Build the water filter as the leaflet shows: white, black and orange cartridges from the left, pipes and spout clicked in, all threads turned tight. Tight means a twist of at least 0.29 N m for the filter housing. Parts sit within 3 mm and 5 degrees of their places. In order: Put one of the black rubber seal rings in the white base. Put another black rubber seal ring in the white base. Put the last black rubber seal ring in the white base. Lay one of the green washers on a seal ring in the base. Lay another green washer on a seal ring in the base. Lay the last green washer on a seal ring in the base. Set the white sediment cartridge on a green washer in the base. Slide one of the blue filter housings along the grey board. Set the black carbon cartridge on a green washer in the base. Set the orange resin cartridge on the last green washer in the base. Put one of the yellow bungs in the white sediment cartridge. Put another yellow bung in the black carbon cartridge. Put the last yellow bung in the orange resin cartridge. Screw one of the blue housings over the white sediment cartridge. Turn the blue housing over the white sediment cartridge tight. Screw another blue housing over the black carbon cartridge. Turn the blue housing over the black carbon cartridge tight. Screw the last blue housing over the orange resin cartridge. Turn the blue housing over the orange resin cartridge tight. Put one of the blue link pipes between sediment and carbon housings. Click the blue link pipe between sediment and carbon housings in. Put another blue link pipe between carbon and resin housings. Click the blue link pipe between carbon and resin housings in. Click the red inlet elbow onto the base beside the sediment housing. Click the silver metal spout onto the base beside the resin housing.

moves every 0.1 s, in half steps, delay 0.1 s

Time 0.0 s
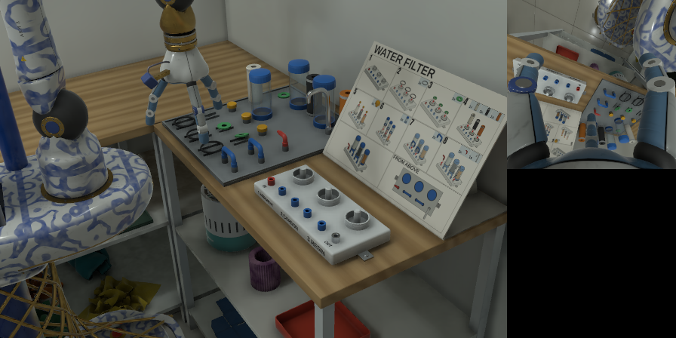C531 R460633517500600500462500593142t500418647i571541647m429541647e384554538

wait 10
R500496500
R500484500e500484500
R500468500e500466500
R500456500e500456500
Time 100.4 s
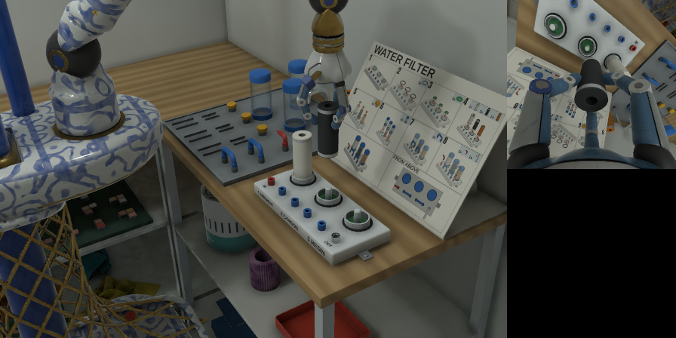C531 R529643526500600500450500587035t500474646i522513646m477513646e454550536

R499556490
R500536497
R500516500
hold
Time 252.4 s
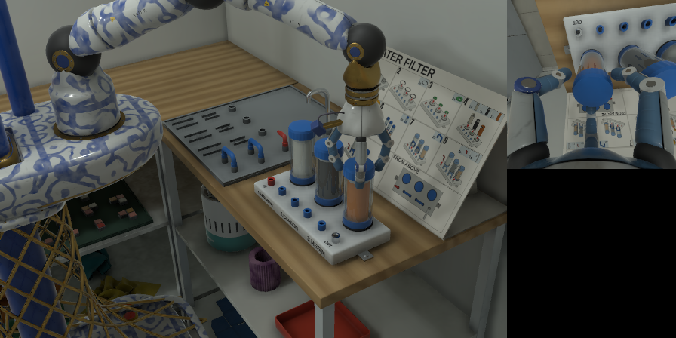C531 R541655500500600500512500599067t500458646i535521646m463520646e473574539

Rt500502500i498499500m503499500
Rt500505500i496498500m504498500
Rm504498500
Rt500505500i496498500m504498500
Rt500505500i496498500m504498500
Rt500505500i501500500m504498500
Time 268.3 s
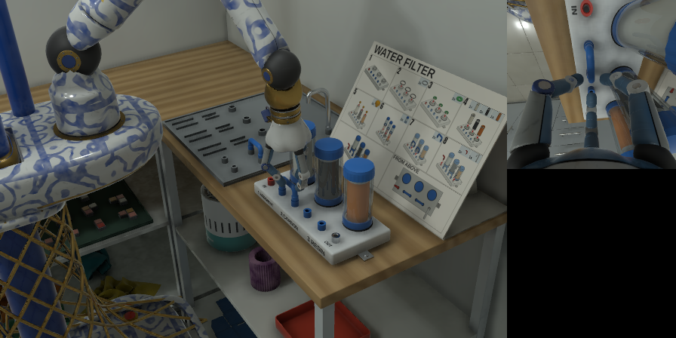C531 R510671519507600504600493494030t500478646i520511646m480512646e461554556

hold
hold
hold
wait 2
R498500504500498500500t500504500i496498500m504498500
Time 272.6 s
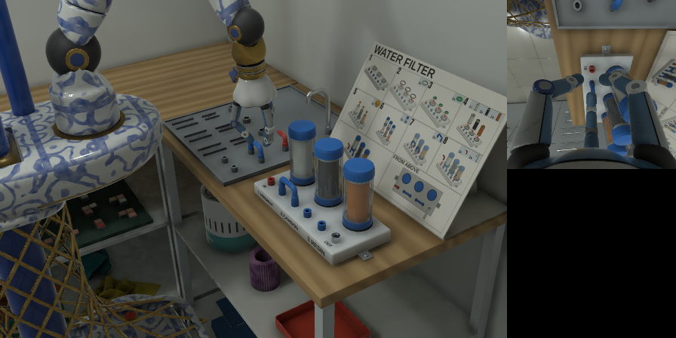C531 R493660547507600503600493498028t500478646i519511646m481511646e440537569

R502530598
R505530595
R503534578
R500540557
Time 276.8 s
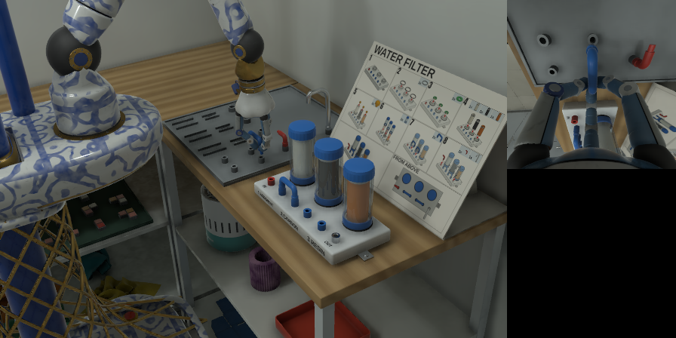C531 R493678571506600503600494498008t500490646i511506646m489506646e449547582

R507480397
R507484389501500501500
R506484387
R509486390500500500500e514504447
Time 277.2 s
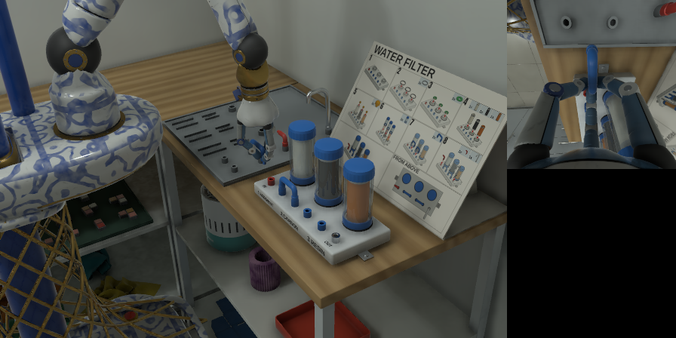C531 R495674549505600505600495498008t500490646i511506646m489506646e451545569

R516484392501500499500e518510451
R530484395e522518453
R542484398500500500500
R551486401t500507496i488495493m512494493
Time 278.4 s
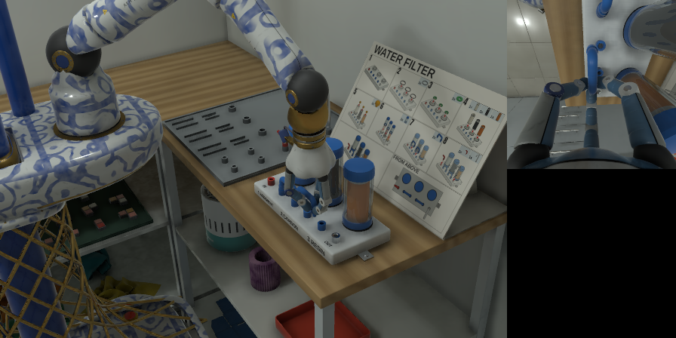C531 R519672495504600507600496499007t500490646i510506646m489506646e468565539

Rt500506497i489495494m511495494
hold
hold
hold
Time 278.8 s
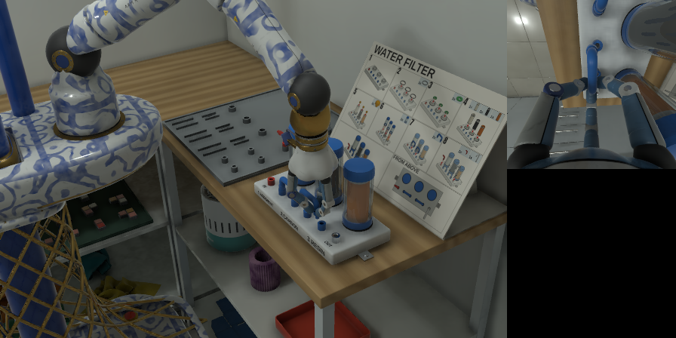C531 R520673495505600507600495498007t500490646i511506646m489506646e468566539

hold
R507502505497502503500
R514504509494502505500
R514506512493500507500
R510506508493500504500
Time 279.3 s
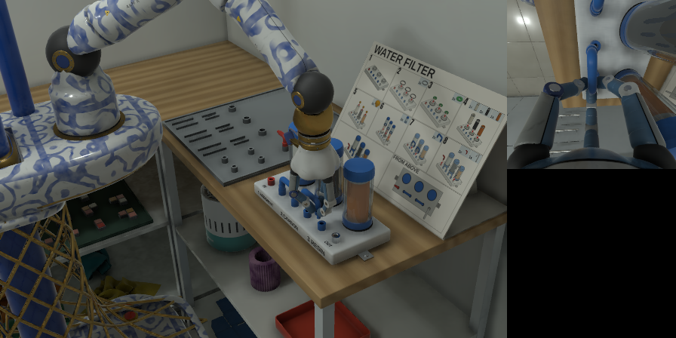C531 R521673496503600505600497498007t500490646i511506646m489506646e470568540

R505510503
R503514500
R500514500
R500514500
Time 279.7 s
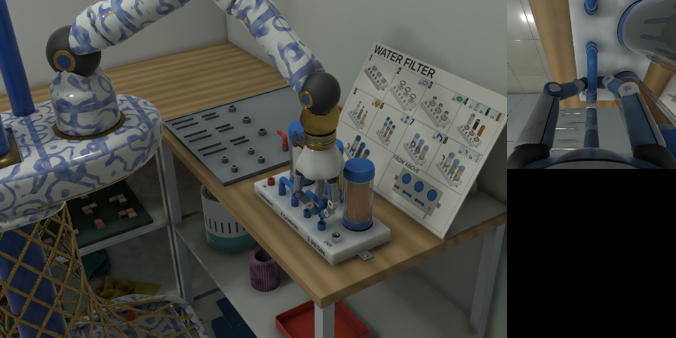C531 R523675497501600501600499498007t500490646i511506646m489506646e471570542

R500514500
R500514500
hold
hold
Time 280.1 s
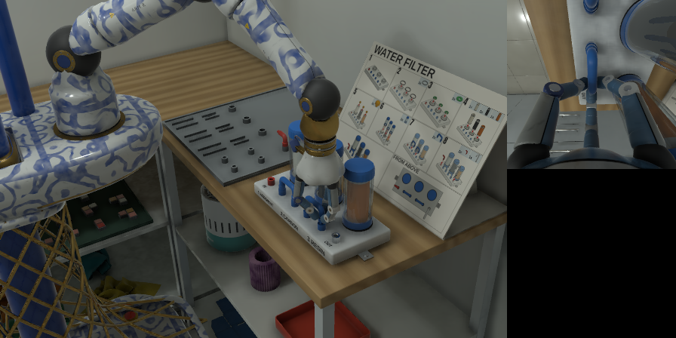C531 R523679497501600501600499498007t500490646i511506646m489506646e472571542

R500500500
hold
Rt500505498i492497496m508496496
Rt500502500i497499499m503499499
Rt500499500i501500500m499500500
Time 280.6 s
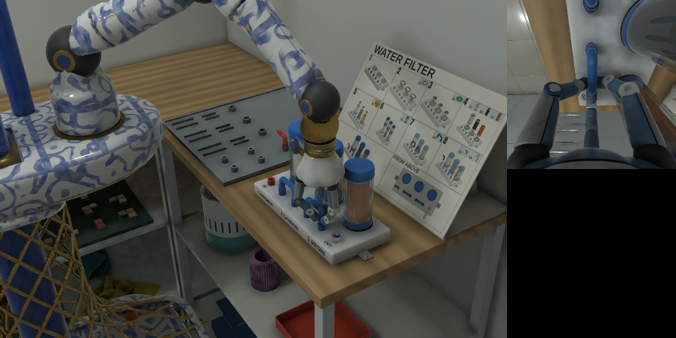C531 R523679497502600501600499498008t500490646i511506646m489506646e472572542

Ri501501500m499501500
Rt500498499i501501499m499501499
Rt500497499i502501499m498501499
Rt500493500i505503500m495503500
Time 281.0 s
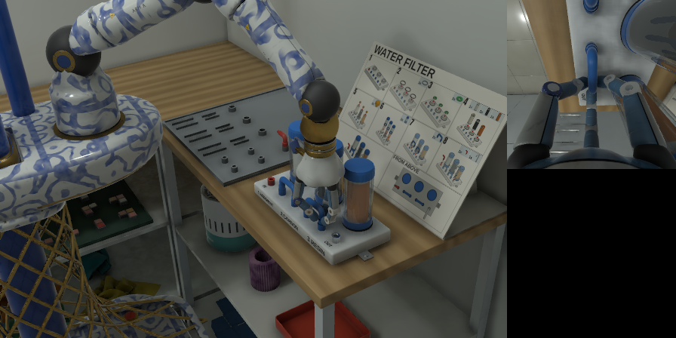C531 R523679497502600501600498498012t500488646i512507646m487507646e472572542

Rt500491501i507504501m494504501
hold
hold
Rt500498500
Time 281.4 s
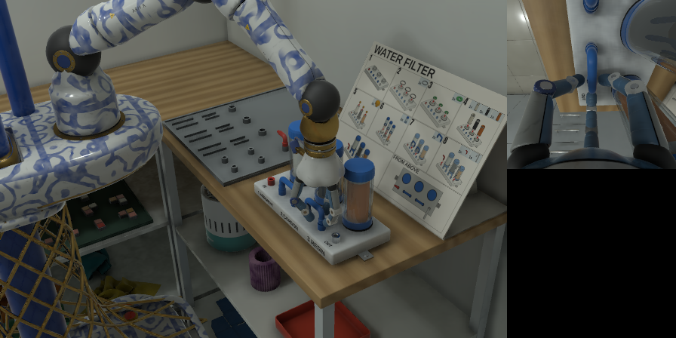C531 R523679497502600501600498498026t500479646i519510647m482511647e472572542

hold
R500498500
R500496500
R500494500
R500484500
R500474500e498490510
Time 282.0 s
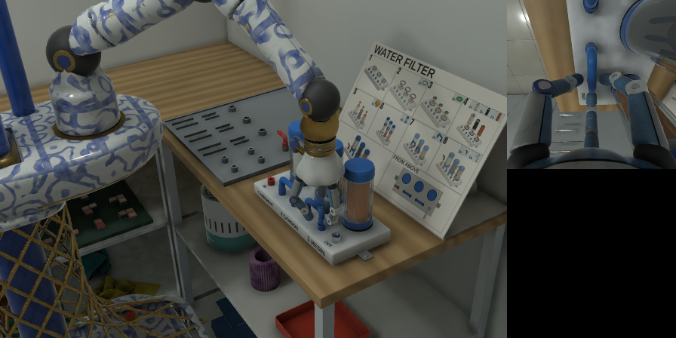C531 R523678497502600501600498498028t500478646i519511647m481511647e472571542

R500466500
R500462500
R500468500
R500478500
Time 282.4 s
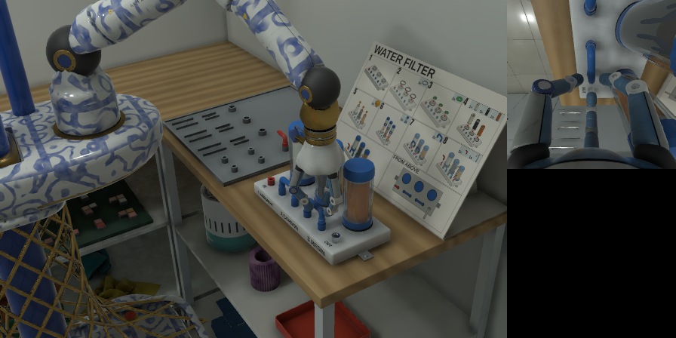C531 R523672497502600501600498498028t500477646i519511647m481511647e471568544

R500488500
hold
hold
hold
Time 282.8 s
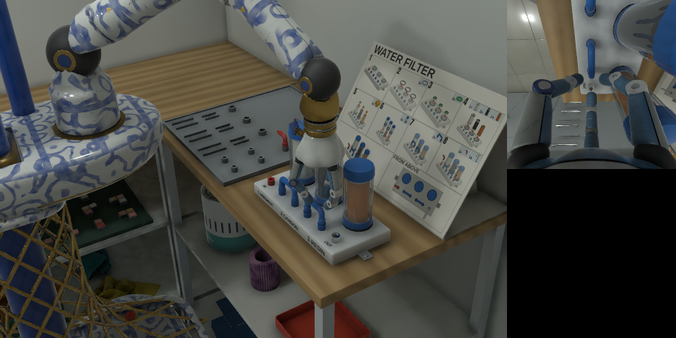C531 R523669497502600501600498498028t500477646i519511647m481511647e470566544

hold
R497500505501500499500t500504500i495497500m504497500
R494498511
R491498514500500497500t500504500m505497500
R491500514502500496500t500504501i495497500m505497500
R494500511t500504501i495497500m505497500
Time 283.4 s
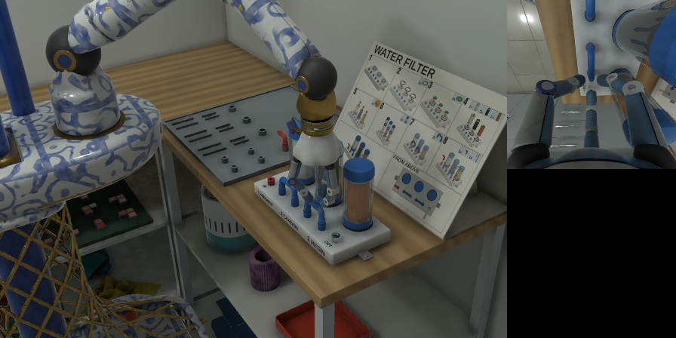C531 R522668499503600502600497498020t500481646i515508647m485509647e469565545

R494500508500498497500t500505500i495497500m505497500
R495500510500498497500t500506500i495497500m505497500
R497500508t500506500i495497500m505497500
R498506504501500499500t500506500i495497500m505497500
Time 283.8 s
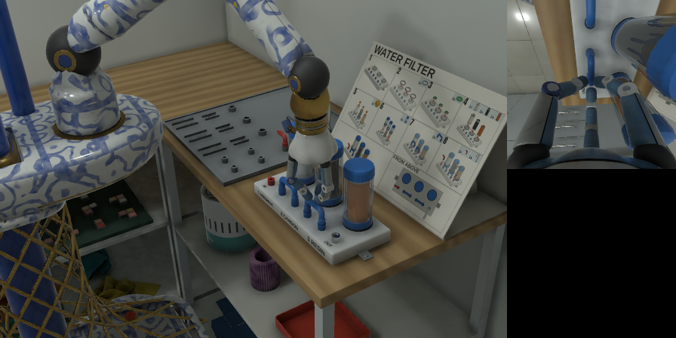C531 R520669501505600503600495498008t500487647i510506647m490506647e467562546

R499512501t500506499i495497499m505497499
R499516501t500502499i497499499m503499499
R500516500t500505497i493497496m506497496
R499510499i493496496m507497496
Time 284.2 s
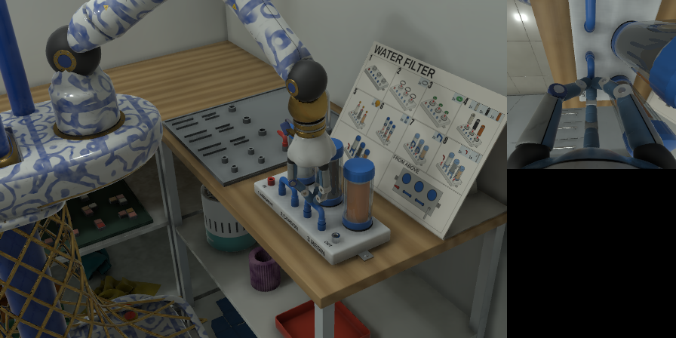C531 R520671502506600503600494498000t500492647i507504648m493504648e467563545

Rt500505498m506497497
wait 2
R500508500
R500514500
R499518501
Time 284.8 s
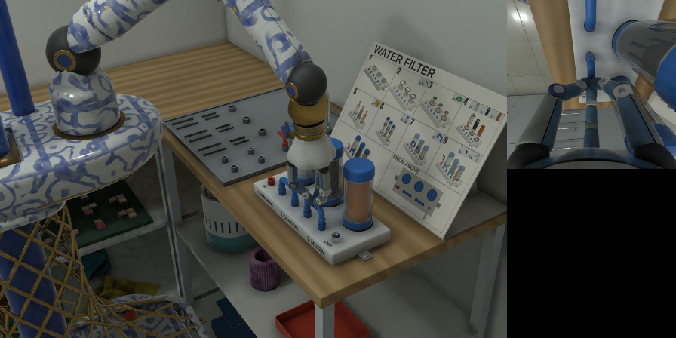C531 R520672502506600503600494498000t500492647i506503647m494503647e468563545

R499522501i494497497m505497498
hold
Rt500504498
Rm505498498
hold
R497516500t500504498i495498497m504498498
R497494500t500499498i500500498m500501499
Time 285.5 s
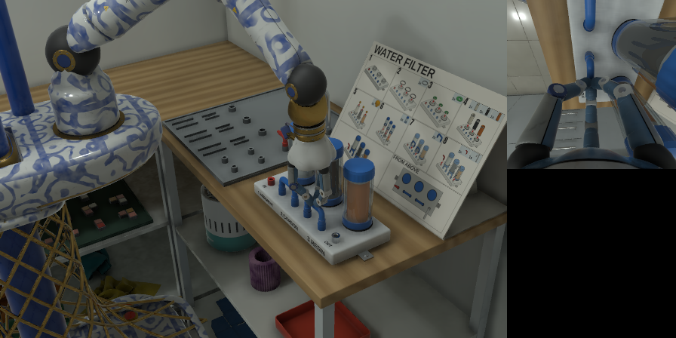C531 R520672502507600503600493498000t500492647i507503647m494503646e468563545

R499464501t500491500i508505500m491506501
R500422500t500485500i514508500m486508500
R498398504500498500500
R497402527500496500500
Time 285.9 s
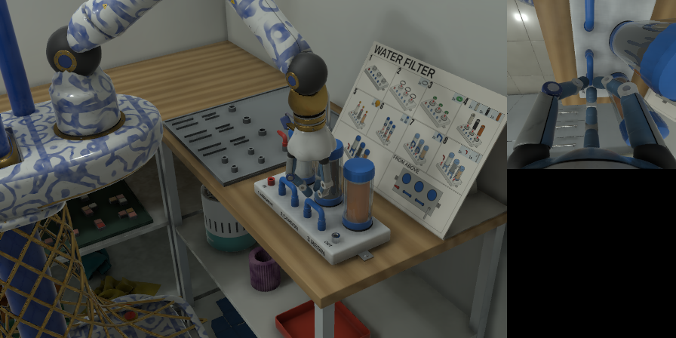C531 R520664502506600503600494498013t500484646i512506646m488507646e465559546

R496414552499494501500
R490434579i501501500e462456553
R488456597501496501500e461462559
R486474607501494501500
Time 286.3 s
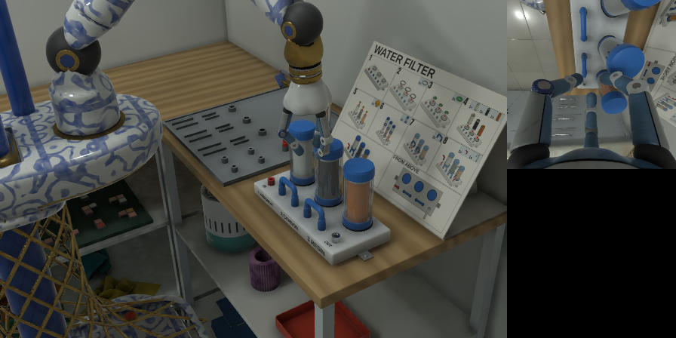C531 R519646512507600503600493501030t500477647i521511647m480512646e456549554

R486484607
R486494610500496500500
R486504610500496500500
R486512610501496501500
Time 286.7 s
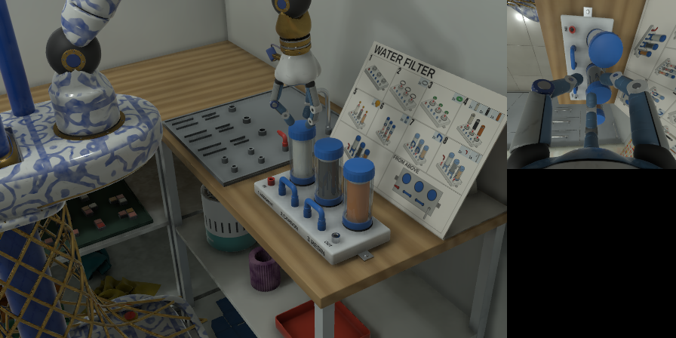C531 R516642535507600503600493504031t500477647i520511647m480512646e448542565

R486520607501496501500
R486528604500496500500
R485534603500496500500
R486542601501496501500
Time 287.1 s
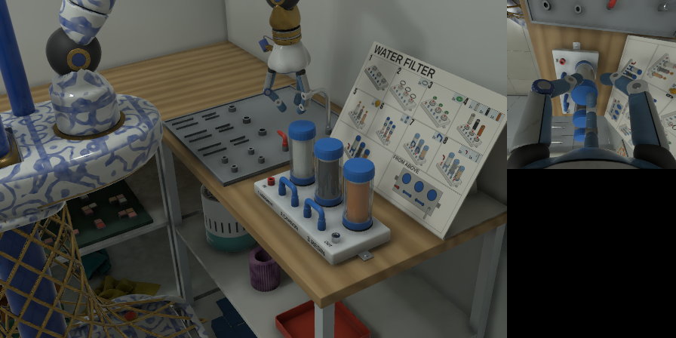C531 R513647558507600503599493507031t500477647i520511647m480512646e443540573

R488550597501496501500
R487562587500496500500
R489572574e519532545
R491576559501496499500e525536540
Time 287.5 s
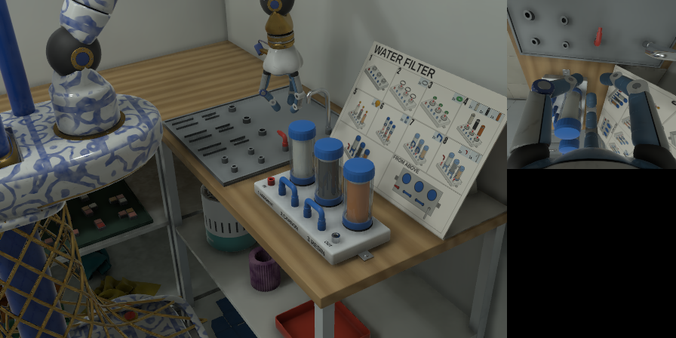C531 R510657579506600503599494510031t500477647i520511647m480512646e444544583

R494572541
R496556520
R498536507
R500516503
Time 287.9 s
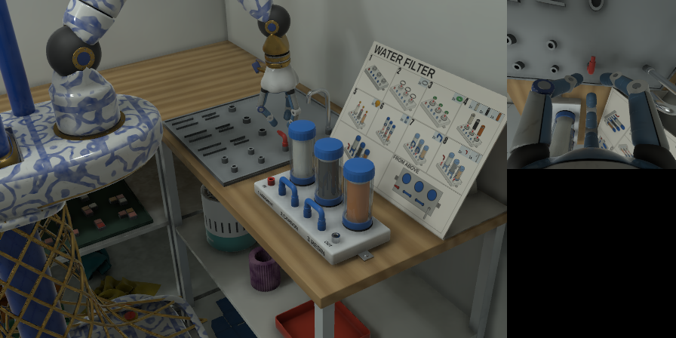C531 R509672588506600503599494512031t500477647i520511647m480512646e450551589

R500504500
hold
hold
hold
R499516499
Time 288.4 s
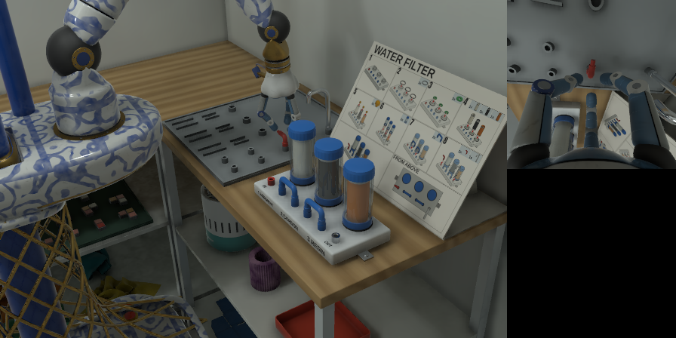C531 R509675588506600503599493512031t500477647i520511647m480512646e451552589

R499532499500502500500
R499540499
R500540497
R500532500501500499500
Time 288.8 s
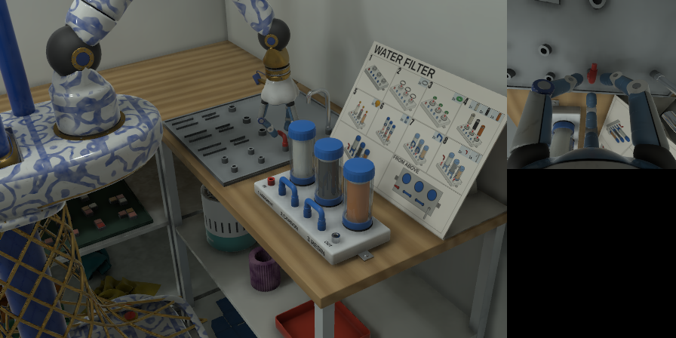C531 R509680588506600503599493511031t500477647i520511647m480512646e454555590

R500524500
hold
R500504500
hold
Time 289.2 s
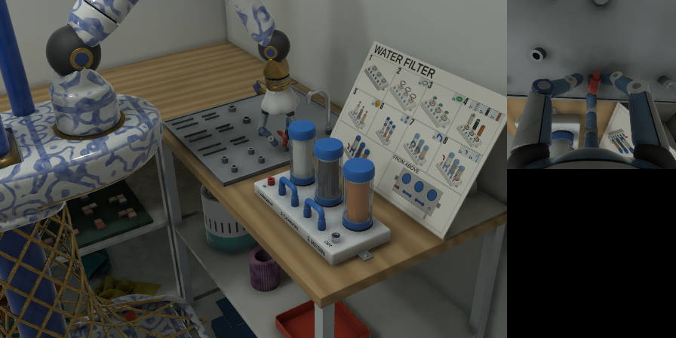C531 R509686588507600504599493511031t500477647i520511647m480512646e457558589

hold
Rt500503500i497499500m502499500
Rt500505500i496498500m504498500
Rt500505500i496498500
Rt500505500i496497500m504498500
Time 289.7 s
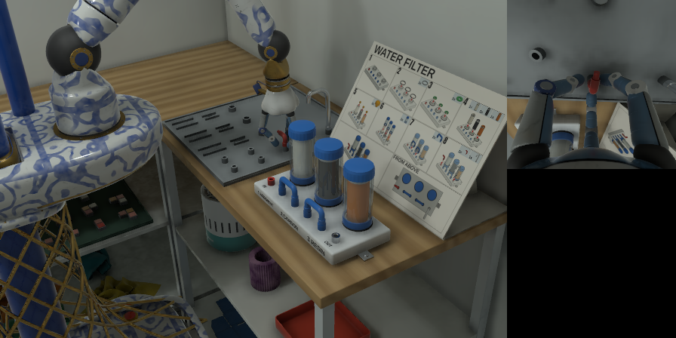C531 R509686588507600504599493511025t500480647i518510647m482511647e457558589

Rt500505500i496497500m504498500
Rt500505500i496497500m504498500
Rt500505500i495498500m504497500
Rt500505500i495498500m504497500
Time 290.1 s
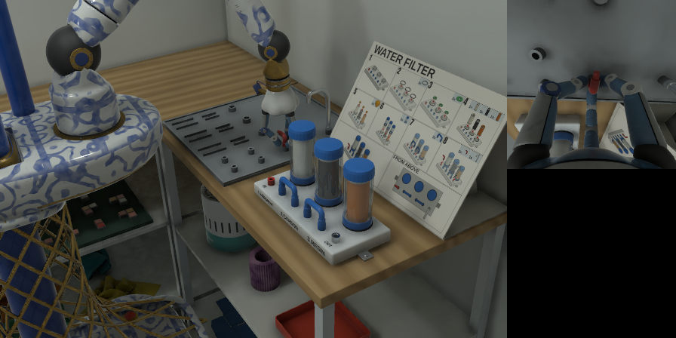C531 R509686588507600504599493511014t500486647i514507647m486508647e457558589

Rt500505500i495498500m504497500
Rt500503498i495497497m505498497
Rt500507495i489494493m511494493
Rt500512492i484490488m516491489
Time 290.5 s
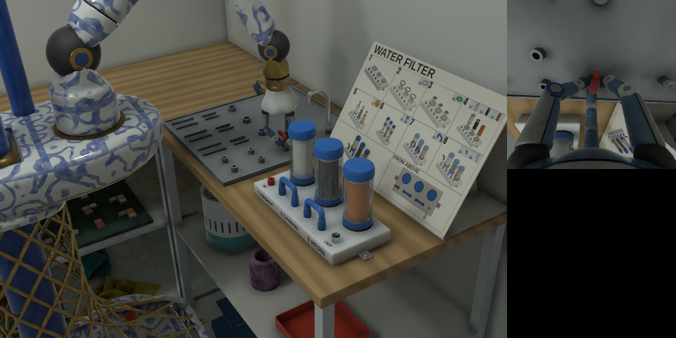C531 R509686588507600504599493511010t500488647i512507647m487507647e457558589

R500498500m516491490
R499490499i485491490
R499482499m515492491
R496478496i486491491
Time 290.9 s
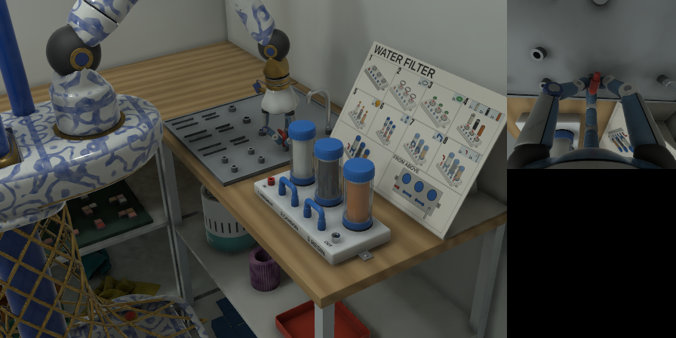C531 R509684588507600504599493511008t500489646i510506646m488506646e456557589

R492476488
R475478466
R461478444499500501500
R449476425
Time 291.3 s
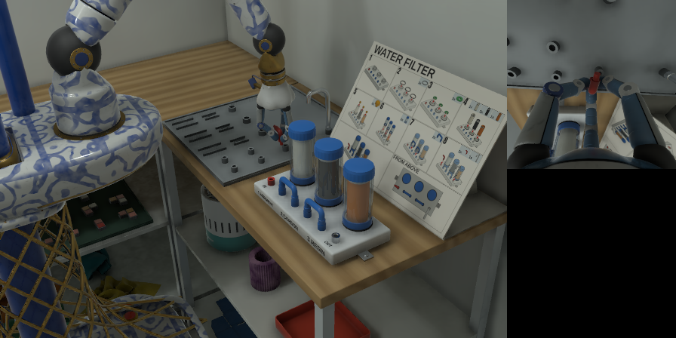C531 R505680583507600504599493511007t500490645i510506646m489506646e453553586

R445474415
R453474405499498501500
R466472399
R480474394e490482453
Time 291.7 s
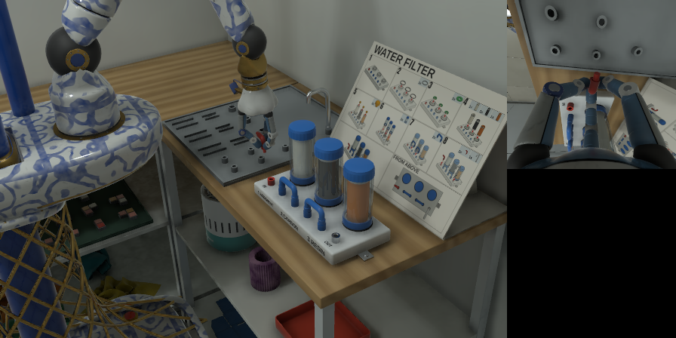C531 R494674564507600503599493512007t500490645i510506646m489506646e449544575

R494476395497500503500e498490459
R507482403e505498461
R513488416e512506465
R516500446
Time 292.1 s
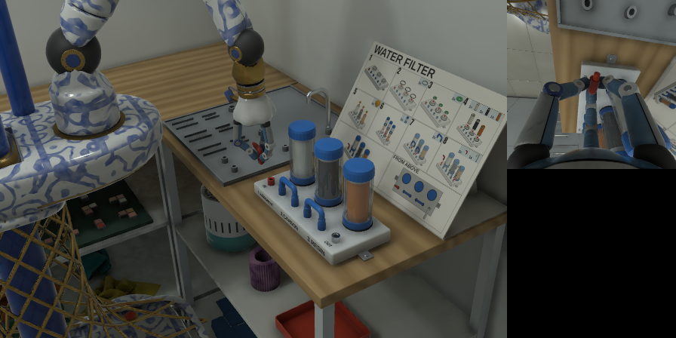C531 R493670543506600502599494512007t500490645i510506646m489506646e447542564

R516510475
R509510492
hold
R500500500
